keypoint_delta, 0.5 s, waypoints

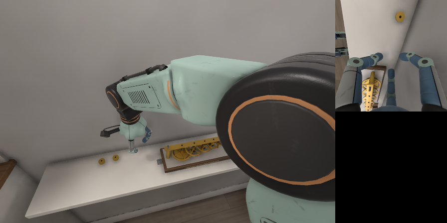R -120 458 369, -3 99 14, 7 -14 99, 44, tips 0 -30 147, 26 15 147, -25 15 147. Base. Camera 558, 0 63 78, 100 0 0

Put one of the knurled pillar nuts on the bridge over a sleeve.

R402560486515502513476492518t500500500i500500500m500500500
